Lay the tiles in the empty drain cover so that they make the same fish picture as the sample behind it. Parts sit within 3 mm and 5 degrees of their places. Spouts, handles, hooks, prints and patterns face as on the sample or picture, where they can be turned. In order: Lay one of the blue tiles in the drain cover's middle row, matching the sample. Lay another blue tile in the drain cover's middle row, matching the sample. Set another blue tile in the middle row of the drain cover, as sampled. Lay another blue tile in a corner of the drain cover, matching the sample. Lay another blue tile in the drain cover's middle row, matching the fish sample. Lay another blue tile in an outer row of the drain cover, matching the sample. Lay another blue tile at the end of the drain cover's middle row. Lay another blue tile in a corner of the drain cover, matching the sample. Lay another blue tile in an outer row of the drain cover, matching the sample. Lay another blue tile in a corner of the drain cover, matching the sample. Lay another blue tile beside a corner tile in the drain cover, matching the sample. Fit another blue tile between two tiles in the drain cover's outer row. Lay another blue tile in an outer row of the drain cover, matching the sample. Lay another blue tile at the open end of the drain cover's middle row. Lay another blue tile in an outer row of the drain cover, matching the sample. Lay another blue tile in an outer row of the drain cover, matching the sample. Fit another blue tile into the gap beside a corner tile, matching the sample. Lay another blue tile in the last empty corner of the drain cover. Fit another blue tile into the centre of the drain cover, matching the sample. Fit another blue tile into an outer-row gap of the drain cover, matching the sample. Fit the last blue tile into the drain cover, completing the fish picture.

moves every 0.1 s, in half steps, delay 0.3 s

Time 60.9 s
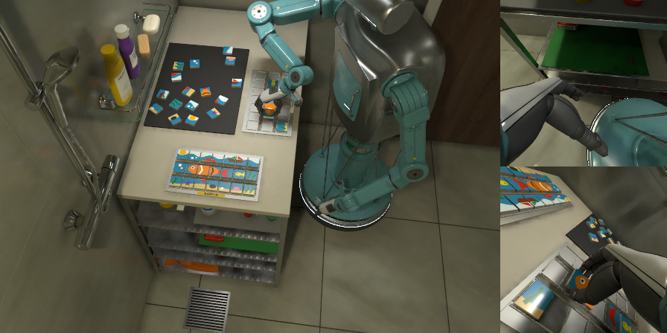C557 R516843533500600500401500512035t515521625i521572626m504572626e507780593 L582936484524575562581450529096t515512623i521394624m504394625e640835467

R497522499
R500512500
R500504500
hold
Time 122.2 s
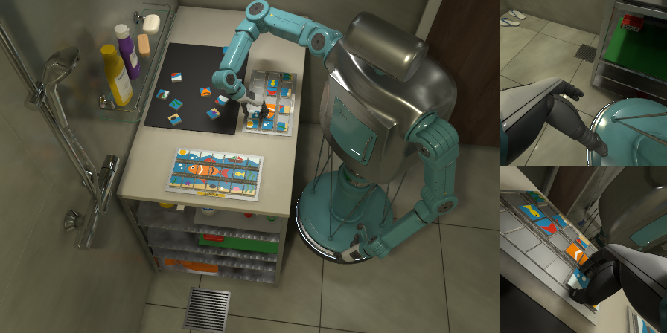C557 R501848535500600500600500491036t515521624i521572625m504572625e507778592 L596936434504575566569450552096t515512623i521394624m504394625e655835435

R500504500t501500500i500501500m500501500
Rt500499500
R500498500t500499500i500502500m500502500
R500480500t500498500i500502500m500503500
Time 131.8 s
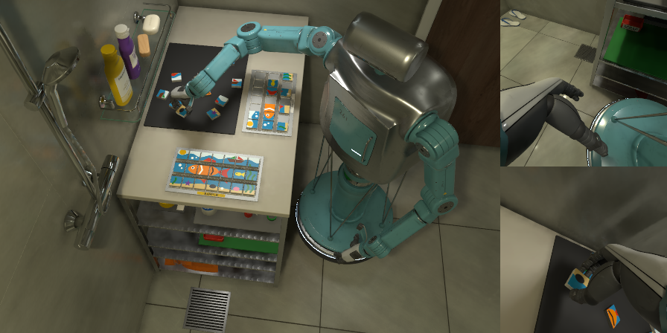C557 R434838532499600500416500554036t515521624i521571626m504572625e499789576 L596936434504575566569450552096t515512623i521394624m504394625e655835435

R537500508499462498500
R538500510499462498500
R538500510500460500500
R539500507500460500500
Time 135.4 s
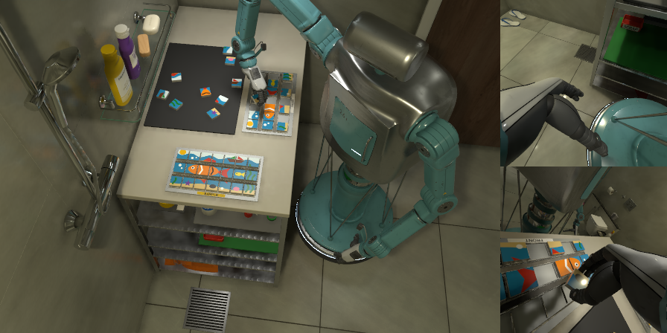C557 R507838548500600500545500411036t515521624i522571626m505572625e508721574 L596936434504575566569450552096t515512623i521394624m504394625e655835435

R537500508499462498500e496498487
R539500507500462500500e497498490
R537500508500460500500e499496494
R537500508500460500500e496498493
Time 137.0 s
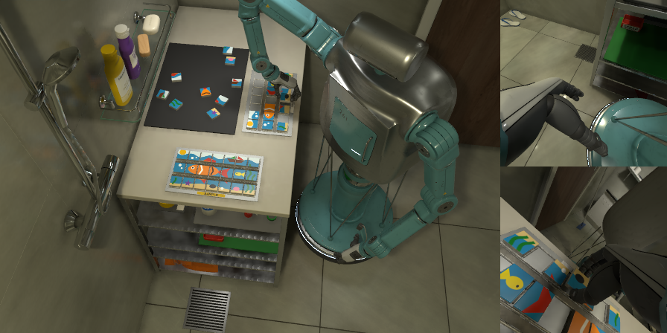C557 R533843553500600500599500489036t516521624i521571625m505572625e500725563 L596936434504575566569450552096t515512623i521394624m504394625e655835435

R498522496
R499526498
R500522500
R500512500
R500504500
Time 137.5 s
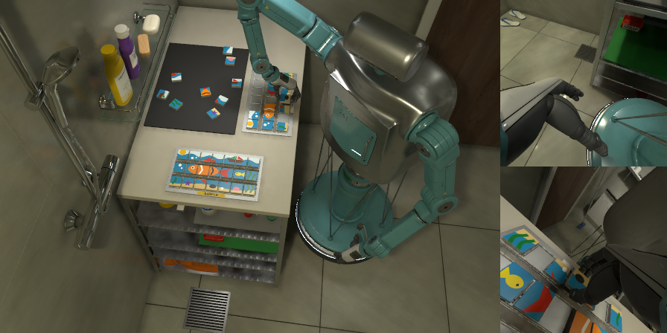C557 R533845553500600500599500488035t516521624i521571625m505572625e498728562 L596936434504575566569450552096t515512623i521394624m504394625e655835435

hold
hold
R498504501t500505499i500496499m500499500
Rt500499500i500499500m500499500
Ri500501500m500501500
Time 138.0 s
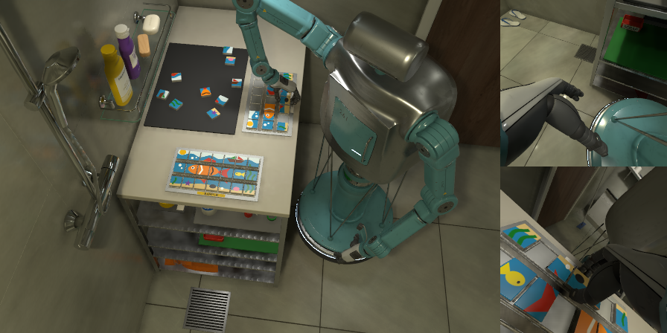C557 R533848553500600500599500488035t516521624i521571625m505572625e496731562 L596936434504575566569450552096t515512623i521394624m504394625e655835435

R497498499t500499500i500502500m500502500
R497480499t500499500i500503500m500503500
R498460501500502500500t500497500i500503500m500503500
R493454504500514500500t500498500
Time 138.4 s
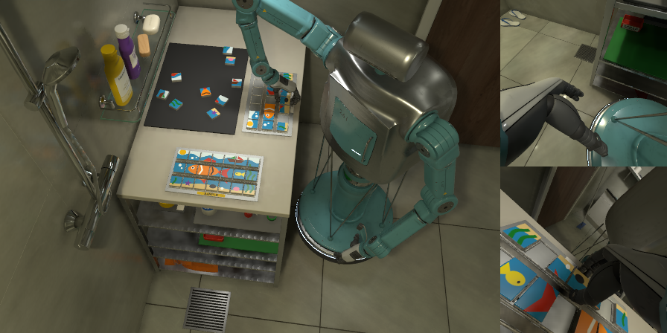C557 R533848553500600500599500488038t515519624i521572626m505572625e496731562 L596936434504575566569450552096t515512623i521394624m504394625e655835435

R485460505502526499500i500502500
R477472507500536500500
R469482509500538500500
R465492510500540500500
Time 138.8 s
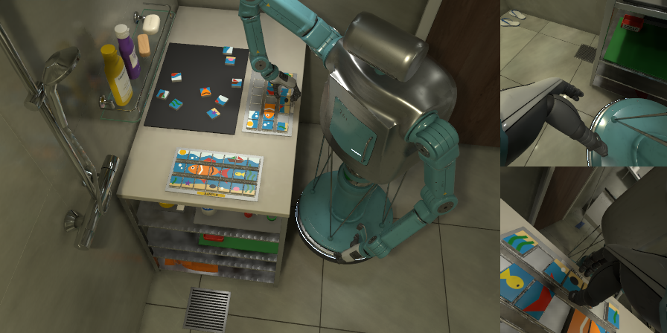C557 R532842553500600500599500484043t515517624i521575626m505576625e501724565 L596936434504575566569450552096t515512623i521394624m504394625e655835435

R465498510500540500500
R465502510500540500500
R465502510500538500500
R465500510500538500500
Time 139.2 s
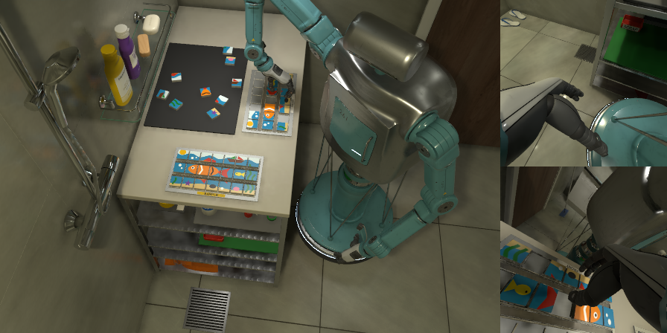C557 R526837555500600500591500458044t515517624i521576626m505576625e509720574 L596936434504575566569450552096t515512623i521394624m504394625e655835435

R465500510500540500500
R465500510500540500500
R466500512500540500500
R465500510500540500500
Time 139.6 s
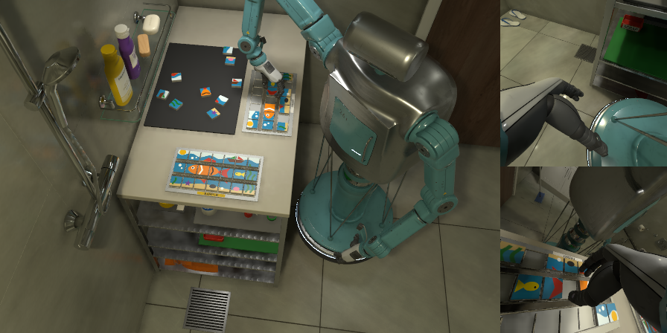C557 R518837557500600500575500434044t515517624i521576626m505576625e513721581 L596936434504575566569450552096t515512623i521394624m504394625e655835435

R465502510500540500500
R463500511501538502500
R465500510501538502500
R465500510500540500500
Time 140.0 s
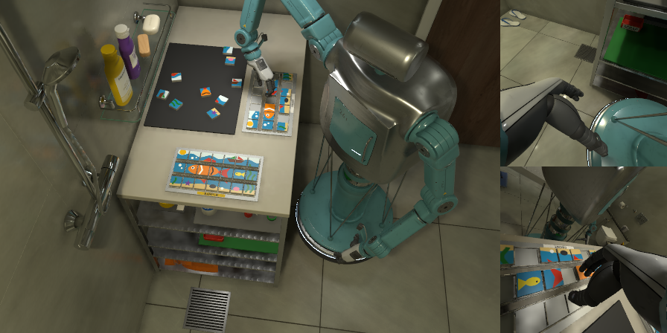C557 R511837559500600500553499415044t515517624i521576626m505576625e516723586 L596936434504575566569450552096t515512623i521394624m504394625e655835435

R465500510500540500500
R465500510500538500500
R465500510500538500500
R465500510500540500500
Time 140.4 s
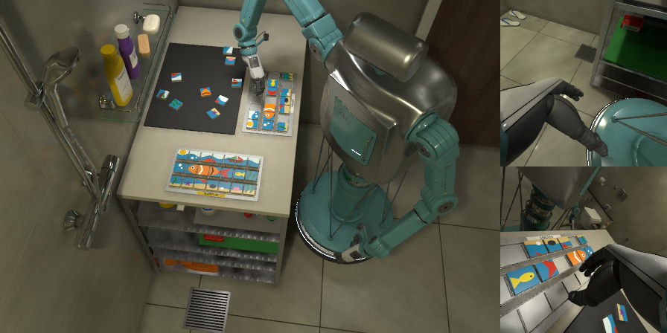C557 R503837562500600500527500404044t515517624i521576626m505576625e518724589 L596936434504575566569450552096t515512623i521394624m504394625e655835435

R465500510501540502500
R465500510501540502500
R465500510500540500500
R465500510500540500500
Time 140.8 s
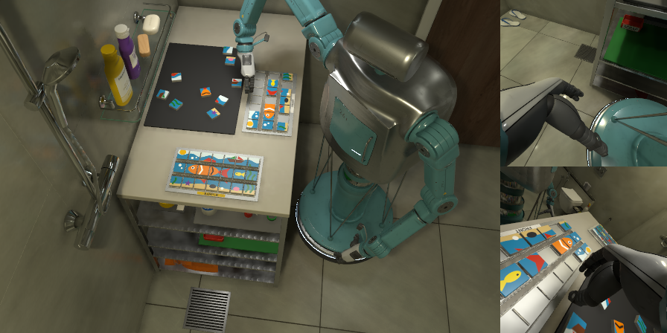C557 R496837564500600500498500400044t515517624i521576626m505576625e521725592 L596936434504575566569450552096t515512623i521394624m504394625e655835435

R465500510500538500500
R465500510500538500500
R465500510500540500500
R465500510501540502500
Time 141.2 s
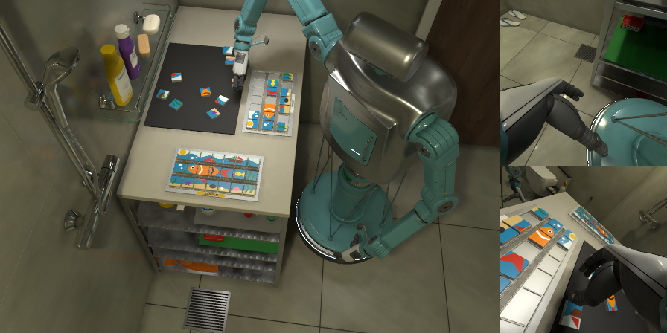C557 R488837566500600500469500405044t515517624i521576626m505576625e523726594 L596936434504575566569450552096t515512623i521394624m504394625e655835435

R465500510501540502500
R465500510500538500500
R465500510500538500500
R465500510500540500500
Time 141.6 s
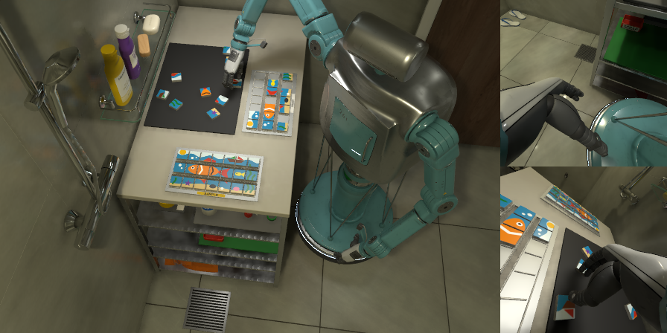C557 R481837568500600500443500418044t515517624i521576626m505576625e525727597 L596936434504575566569450552096t515512623i521394624m504394625e655835435

R465500510501540502500
R465500510501540502500
R465500510500540500500
R465500510500538500500
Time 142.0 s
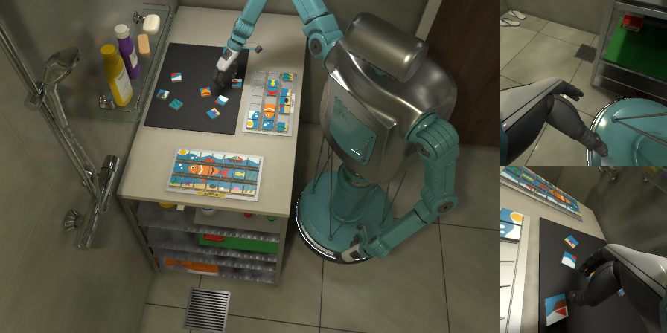C557 R474837571501600500422500437044t515517624i521576626m505576625e528730601 L596936434504575566569450552096t515512623i521394624m504394625e655835435

R463498511501538502500
R463498511501540502500
R465500510500540500500
R465500510502540499500
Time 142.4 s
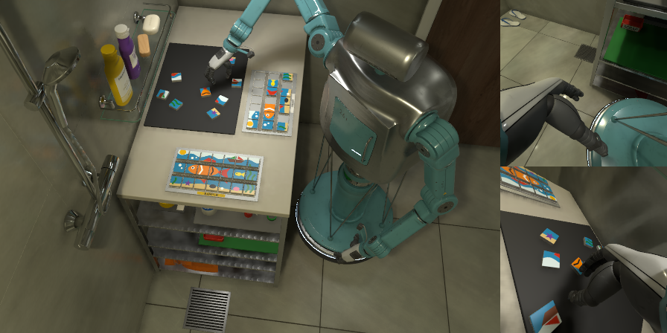C557 R466838573501600500407500462044t515517624i521576626m505576625e533739607 L596936434504575566569450552096t515512623i521394624m504394625e655835435

R464500509502540499500
R464498509501538502500
R465500510501538502500
R465500510501540502500
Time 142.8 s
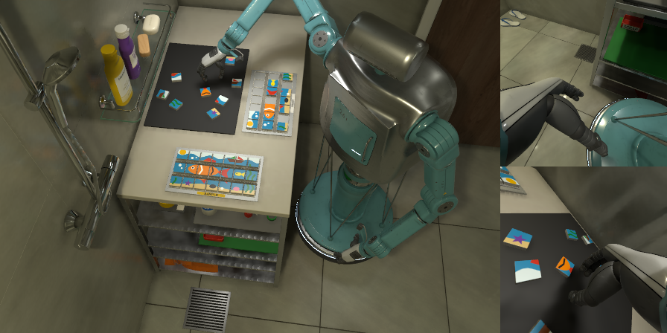C557 R459838575501600500400501491044t515517624i521576626m505576625e533748610 L596936434504575566569450553096t515512623i521394624m504394625e655835435

R465500510500540500500
R465500510500540500500
R465500510500540500500
R465500510500538500500
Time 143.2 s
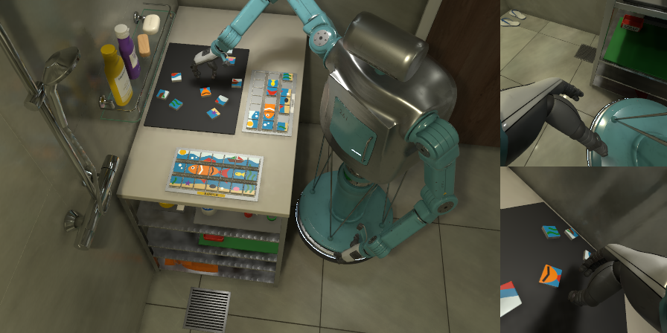C557 R451837577500600500402500519044t515517624i521576626m505576625e528753609 L596936434504575566569450552096t515512623i521394624m504394625e655835435

R465500510502538499500
R465500510503540501500
R464500509501540502500
R465500510500538500500
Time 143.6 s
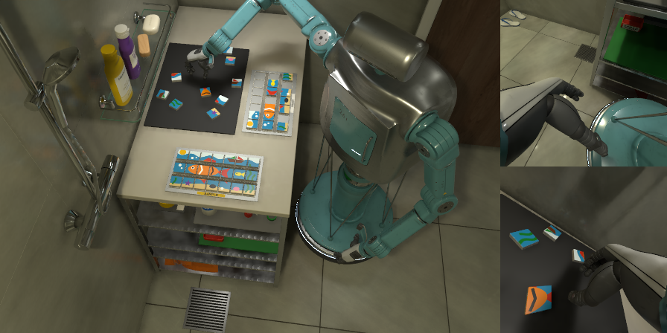C557 R444837579500600499412501547044t515517624i521576626m505576625e521759606 L596936434504575566569450552096t515512623i521394624m504394625e655835435

R465500510500538500500
R465500510500540500500
R464500509501540502500
R465500510503540501500
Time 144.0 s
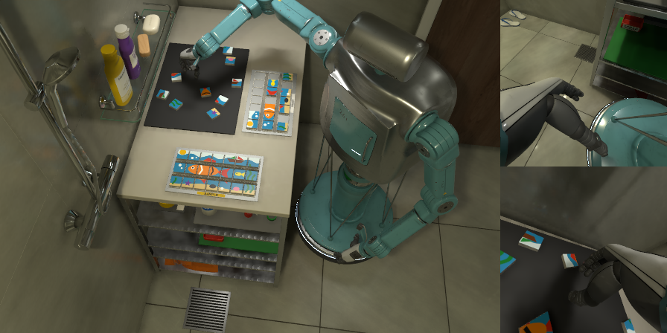C557 R437837581500600500429500570044t515517624i521576626m505576625e514765600 L596936434504575566569450552096t515512623i521394624m504394625e655835435

R463502511502538499500
R463514511500538500500
R465528510501538502500
R470526508501538502500
